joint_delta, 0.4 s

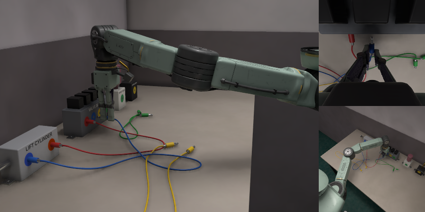R joints -35 102 87 71 80 97 143, 840 -19 55, 0 0 -100, -1 -100 0, 12. Torso joints 577. Base. Camera 408 936 380, 26 -93 -28, -96 -27 0

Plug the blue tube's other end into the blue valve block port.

R503500501493501500504488 B500500500
